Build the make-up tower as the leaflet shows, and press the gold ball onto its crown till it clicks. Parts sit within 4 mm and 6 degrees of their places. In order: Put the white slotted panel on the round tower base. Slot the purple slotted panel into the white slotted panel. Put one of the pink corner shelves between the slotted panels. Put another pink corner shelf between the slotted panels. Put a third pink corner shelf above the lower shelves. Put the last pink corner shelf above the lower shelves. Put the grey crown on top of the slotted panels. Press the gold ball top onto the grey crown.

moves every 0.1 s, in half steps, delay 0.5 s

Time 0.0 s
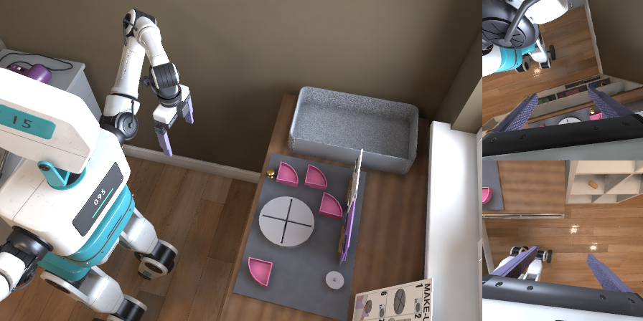C556 R425787292500600500459500409128e350722289 L444782458500600500541500591128e415729526

hold
R500494500 L500494500
R500480500e500482500 L500480500e500482500
R500464500e500464500 L500464500e500464500
R500454500e500456500 L500456500e500456500
R500454500e500456502 L500454500e500456498
R500458500e500458502 L500456500e500458500
R500468500e500462498 L500468500e502464502
Re500478496 Le502480502
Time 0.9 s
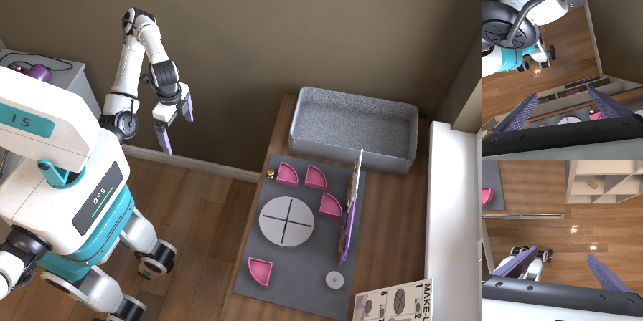C556 R425783292500600500459500409128e350718289 L444777458500600500541500591128e415725526

hold
hold
hold
hold
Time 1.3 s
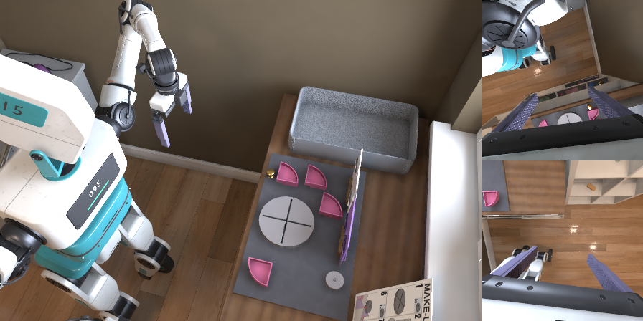C556 R425774292500600500459500409128e350711289 L444769458500600500541500591128e415718526

R500498500
B507500496
B519500489
L504500498 B533499482
B545499476
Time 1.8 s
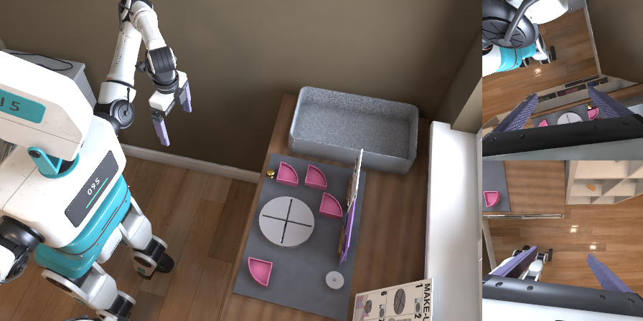C556 R425774292500600500459500409128e350708289 L444768458500600500541500591128e416715526

B553499471
R500502498 B558499467
B559498467
B556498469
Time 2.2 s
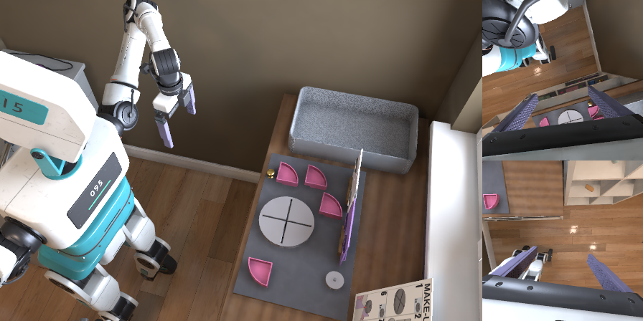C556 R426773289500600500457500410128e351708288 L449768455501600500543500590128e420715524

B549498473
B539499478
B526500485
R499496502 B512500492
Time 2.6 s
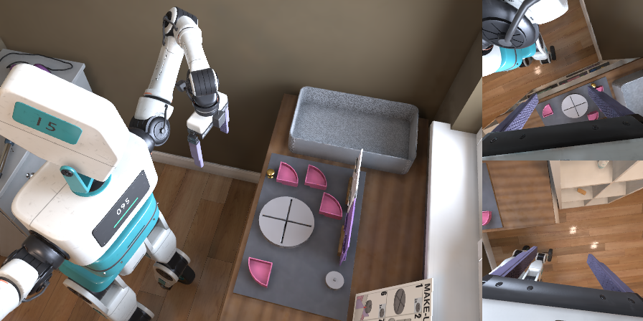C556 R437773272500600500449500414128e360708279 L475768435500600500551500586128e450715509

hold
hold
hold
R502502500
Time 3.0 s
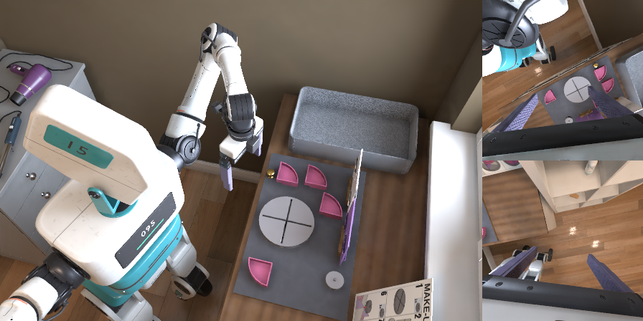C556 R444774257500600500442500418128e369708270 L495768417500600501558500582128e478715491

hold
hold
L520510507500486500460
L543520516500474500460
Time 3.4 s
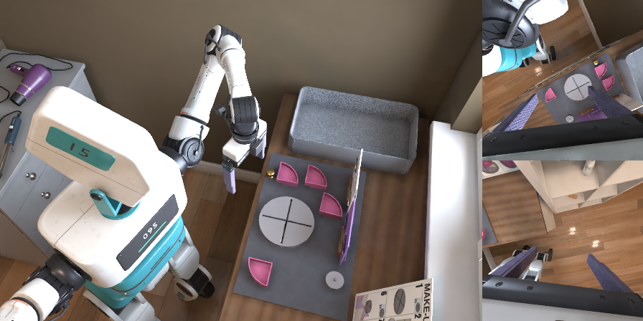C556 R444773257500600500442500419128e370708269 L496768416500600500558500581128e481715488

L552526520500468500460
L555528521500464500500
L557526521500462498500e503512503
L559526520501464498460
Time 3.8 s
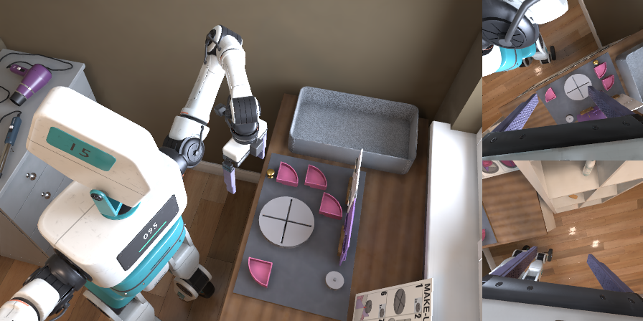C556 R444774257500600500442500419128e370708269 L497768416500600500557500582128e482715488

L559528522501464498460
L559528522502464500460
L561528522500464498460
L561530522500464498469
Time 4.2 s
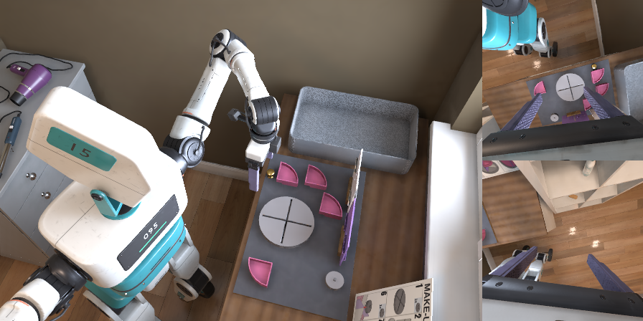C556 R444774257500600500442500419128e370708269 L508774420499600500534501594096e484720490

L564530523501464498500
L566530523502464500500e514494490
L568530524500464500500
L570532526500462498500
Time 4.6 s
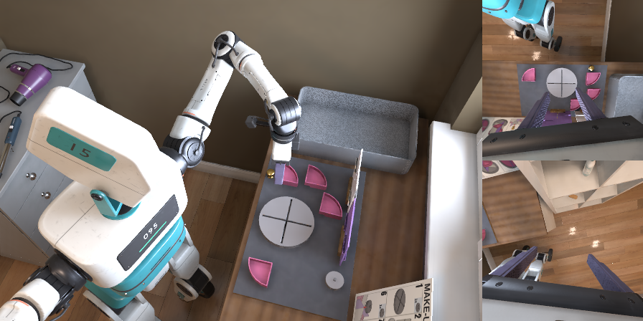C556 R444774257500600500442500419128e370708269 L522780425499600500507500600056e486722490

L572534525500464498500
L575534526501464498500
L575534526501464498500
L575534526500464498500
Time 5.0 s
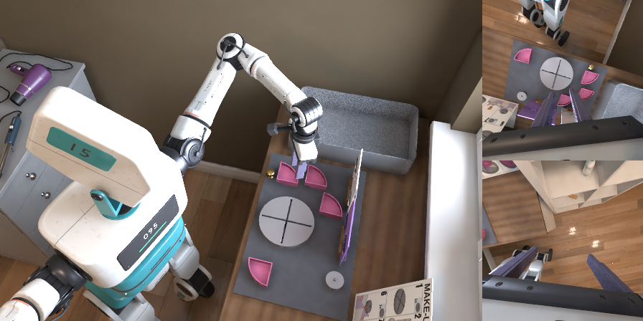C556 R444774257500600500442500419128e370708269 L536787430499600500479500598036e489723489

L573532527500464498500
L570532524500464498500
L566530523501464498500
L561526522501464498500
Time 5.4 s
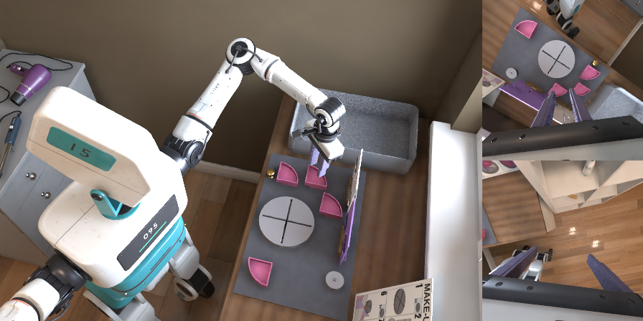C556 R444774257500600500442500419128e370708269 L552795436499600500452499588036e495724485

L558524518500464498500
L556524517500464498500
L552524518500464498500
L550522518499464496500
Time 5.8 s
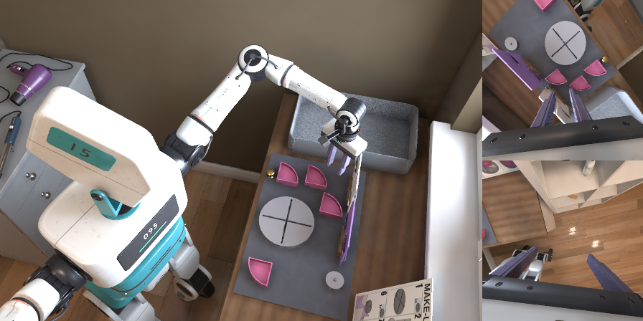C556 R444774257500600500442500419128e370708269 L569803442499600500427499569036e505725478

L546520517500466498500
L541518514500470498500
L525512508
L509502502501496498500
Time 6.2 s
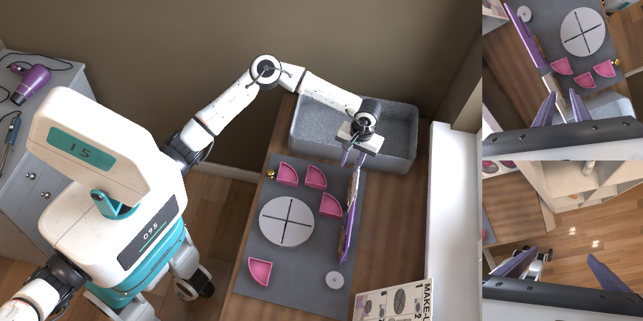C556 R444774257500600500442500419128e370708269 L580808446499600500413499549036e510726471

hold
L498500500500500500500
hold
L500504500
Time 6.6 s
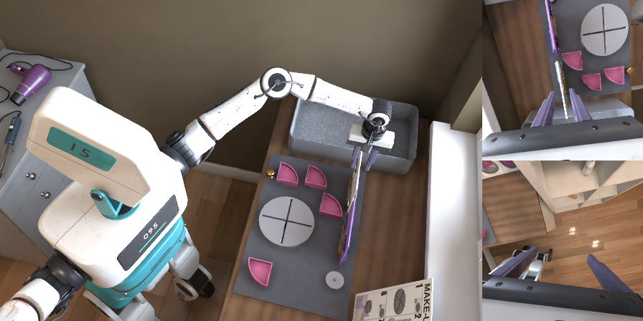C556 R444774257500600500442500419128e370708269 L590812449500600500404500527036e517729463

L498514500
L496528499
L496536501
L500538500
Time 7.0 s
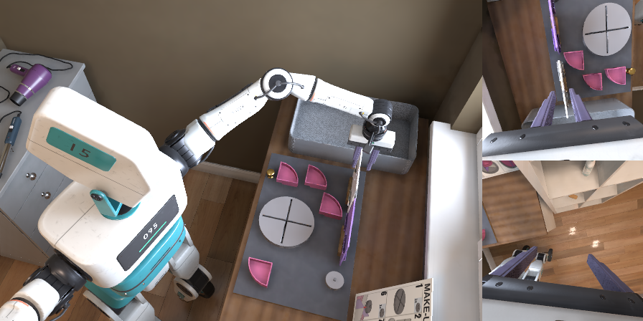C556 R444774257500600500442500419128e370708269 L590812449500600500403500526036e517729463

L500536500
L500530500
L500518500
hold
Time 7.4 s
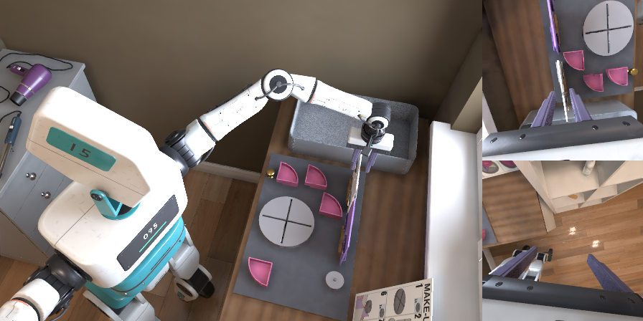C556 R444774257500600500442500419128e370708269 L589818449500600500403500526036e518731463

hold
hold
L500500500500500500464
hold
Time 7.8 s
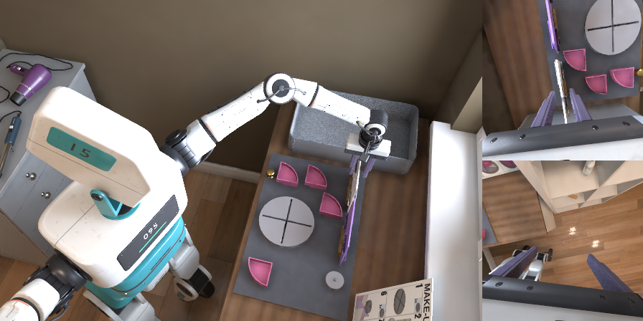C556 R444774257500600500442500419128e370708269 L589824449500600500404500526036e519733463

hold
hold
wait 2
L500488500
L500466500
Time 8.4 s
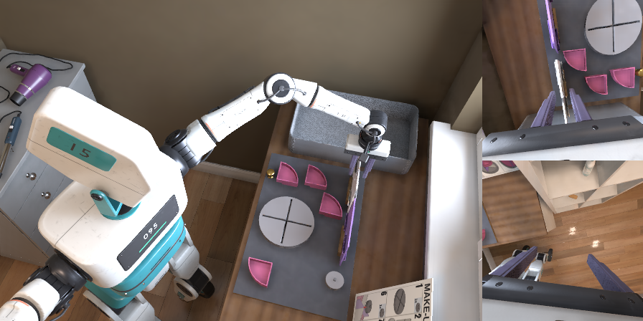C556 R444774257500600500442500419128e370708269 L589824449500600500404500526034e519733463

L495454495
L483458490
L460470479
L434480467
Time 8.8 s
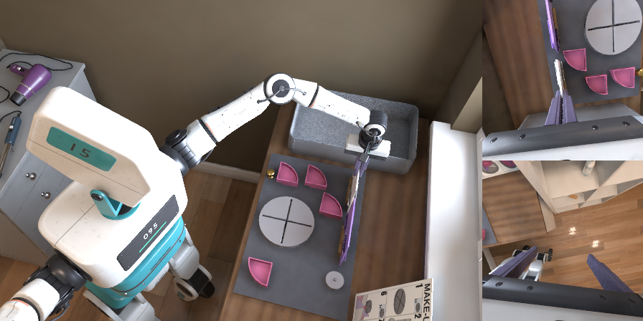C556 R444774257500600500442500419128e370708269 L589824449500600500404500526004e519733463

L415484459
L406486456
L403488452
L403492452
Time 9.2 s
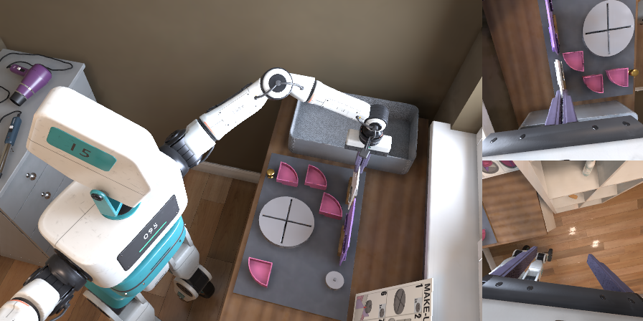C556 R444774257500600500442500419128e370708269 L588816448500600500404500526004e517729465

L403498452
L406508454e473474507
L406516454
L408518453
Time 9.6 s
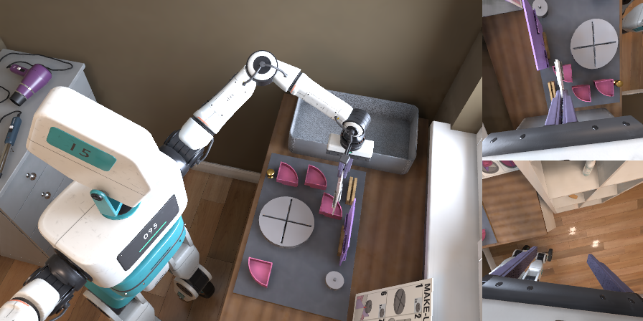C556 R444774257500600500442500419128e370708269 L571813440501600500404501526004e506724475

L419518459
L436516467
L460512479
L483504492
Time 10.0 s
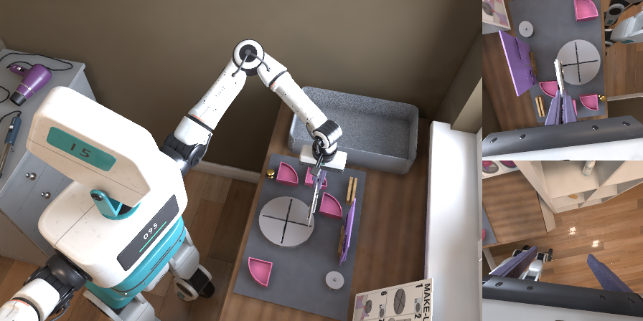C556 R444774257500600500442500419128e370708269 L549812430501600500404501526004e499719479

L498500499
hold
hold
L502504500
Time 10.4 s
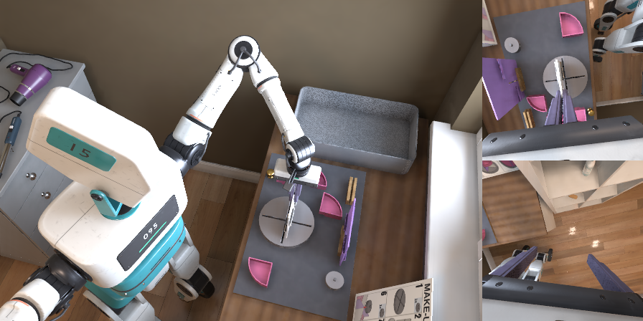C556 R444774257500600500442500419128e370708269 L532816421501600500403501526004e497715479

L502510500
L502512500
L500512500
L500512500
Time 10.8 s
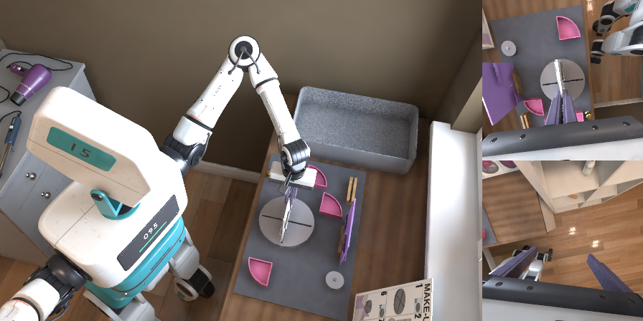C556 R444774257500600500442500419128e370708269 L530817420500600500403500526004e497715478

L500514500
L502514500
L500514500
L500508500
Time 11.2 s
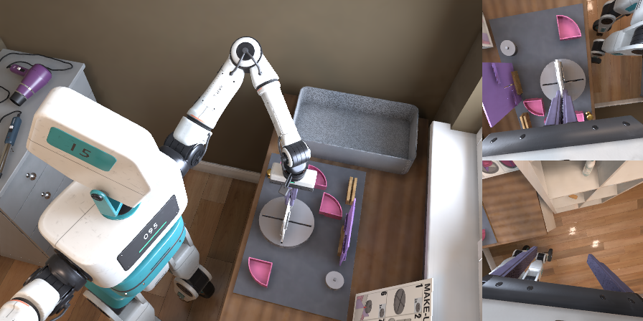C556 R444774257500600500442500419128e370708269 L530819420500600500403500526004e498717478

hold
hold
L500502500500500500532
hold
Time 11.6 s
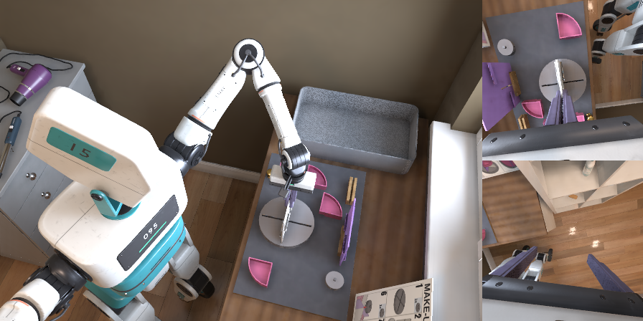C556 R444774257500600500442500419128e370708269 L530822420500600500403500526004e499718478

hold
hold
hold
hold
L500496500
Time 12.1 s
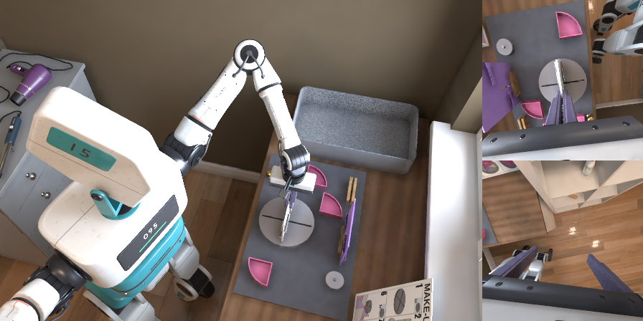C556 R444774257500600500442500419128e370708269 L530823420500600500403500526004e500718478

L502474500
L502452500
L504448499e480478501
L512454497e489482497
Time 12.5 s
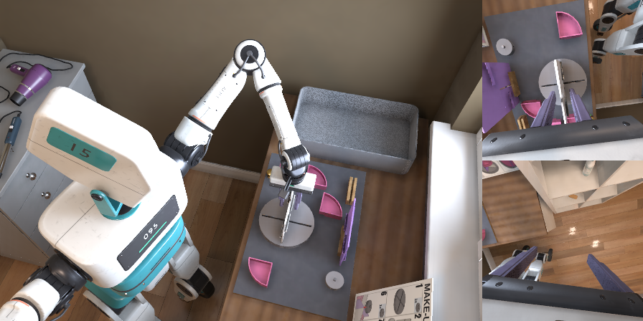C556 R444774257500600500442500419128e370708269 L530823420500600500403500526036e500718478

L539456490e507492488
L566460483e525496475
L585474478e541498459
L597486475
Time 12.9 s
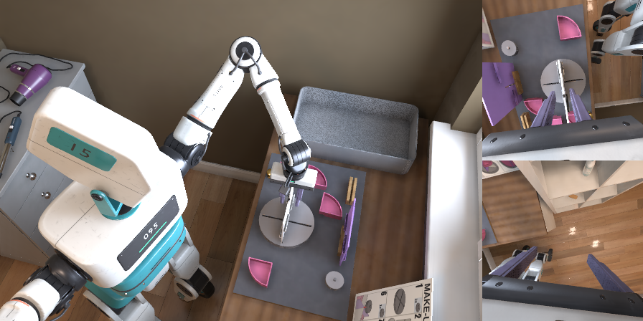C556 R444774257500600500442500419128e370708269 L530816420500600500403500526036e497716478

L601502474
L601514476
L601522476
L598524479
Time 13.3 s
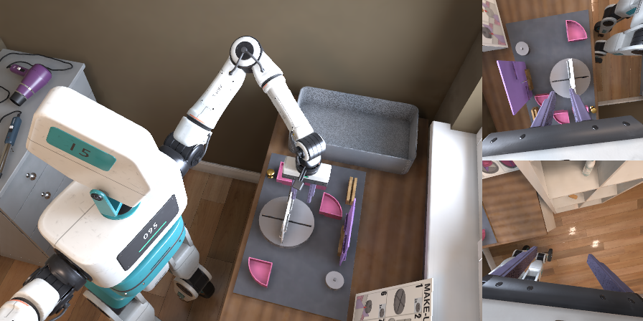C556 R444774257500600500442500419128e370708269 L541807417500600500403500526036e498713475

L580522484
L557518488
L532510494
hold
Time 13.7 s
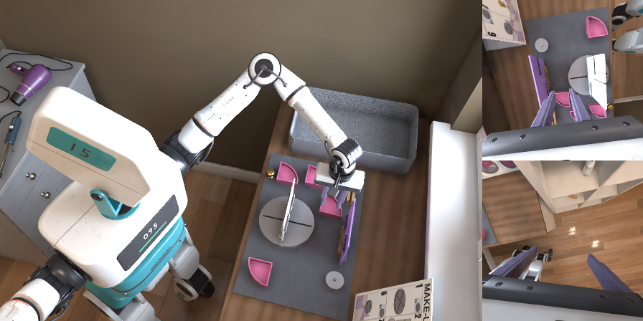C556 R444774257500600500442500419128e370708269 L563808411499600500403499526036e510715462

hold
hold
L500500500
hold
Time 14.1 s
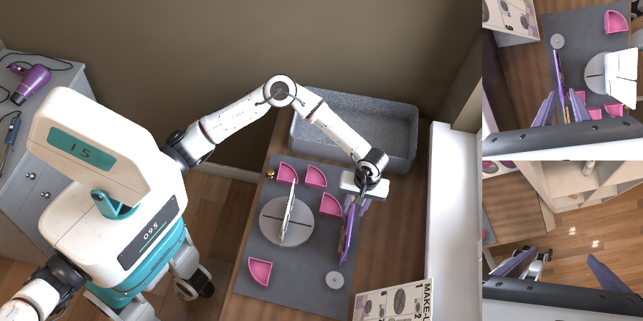C556 R444774257500600500442500419128e370708269 L578813408499600500403499526036e520721448

L500508500
L500522500
L500534500
L500538500
L500538500
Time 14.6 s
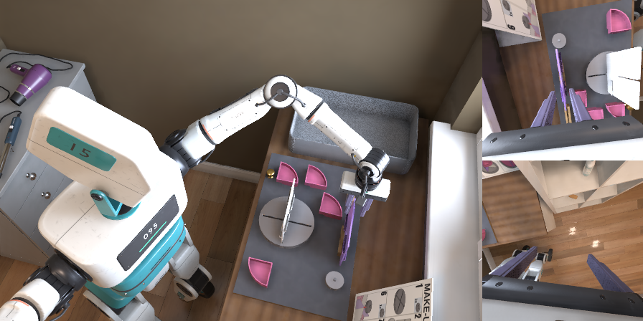C556 R444774257500600500442500419128e370708269 L578813408500600500403500526036e520721448

L500534500
L500524500
L500512500
hold
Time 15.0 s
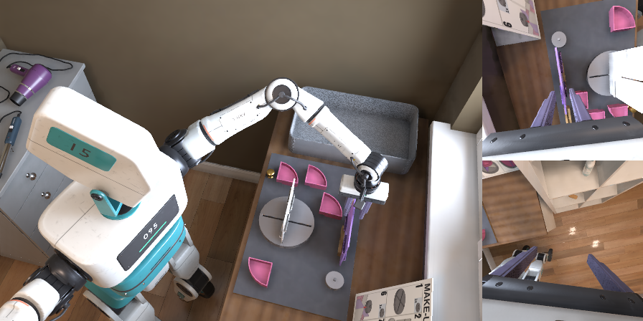C556 R444774257500600500442500419128e370708269 L578819408500600500404500526036e521723447

hold
hold
L500498500500500500464
hold
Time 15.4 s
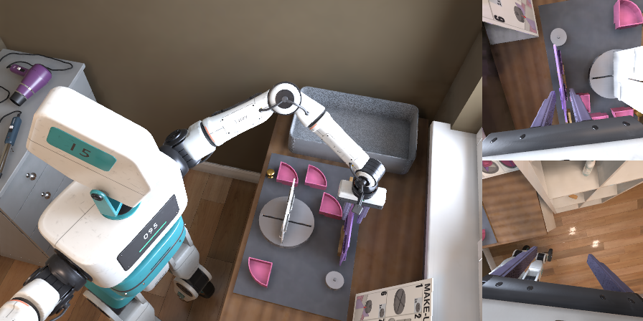C556 R444774257500600500442500419128e370708269 L578824408500600500404500526036e522725447

hold
hold
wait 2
L500488500
L500466500
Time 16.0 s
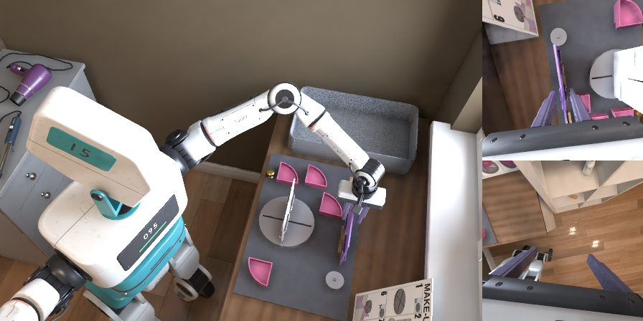C556 R444774257500600500442500419128e370708269 L578824408500600500404500526036e522725447

L500456498500496500500
L500464498500490500500
L496476501500482500500
L490480502500472500500
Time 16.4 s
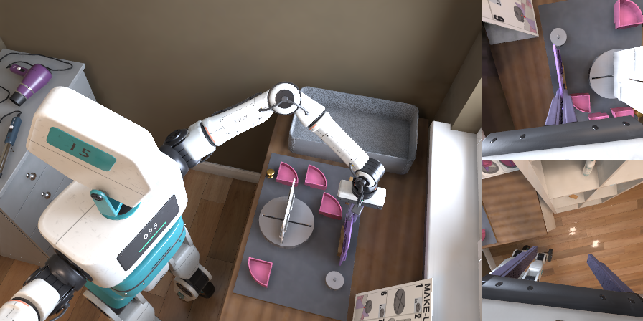C556 R444774257500600500442500419128e370708269 L578824408500600500403500526003e522725447

L483476504500466500500
L472468505500466500500
L463460507500464500500
L455450511500464502500
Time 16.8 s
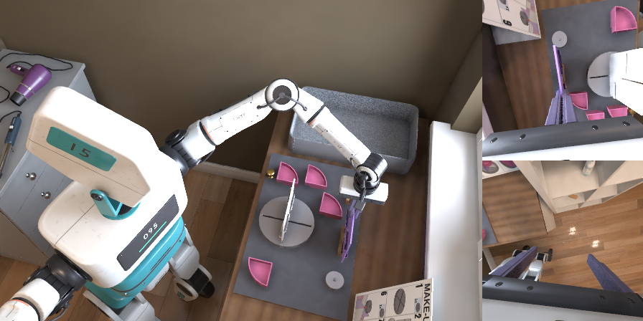C556 R444774257500600500442500419128e370708269 L578816407500600500402500521003e520721448

L448440513499464502500
L441434513498464500500
L436430514500462502500
L436428514500462502500e447470536
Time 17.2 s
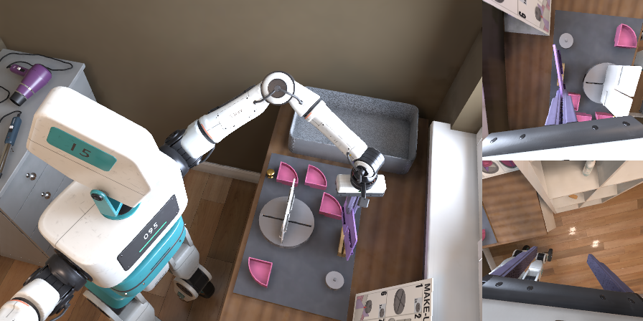C556 R444774257500600500442500419128e370708269 L573810409501600500400501496003e516715451

L437434514500464502500e453482541
L444442514500464502500e455482534
L450452515500464502500e461488526
L455462511500464502500e470500528
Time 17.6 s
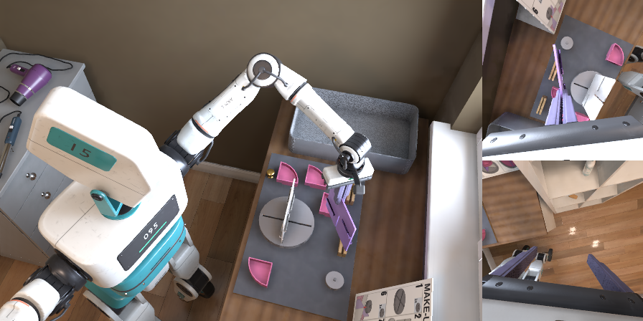C556 R444774257500600500442500419128e370708269 L563799411501600499404500471003e508709458

L461474510500462502500e472498521
L465482509500462502500e470488512
L463490509500464500500e473496517
L461496510500464500500e478508526
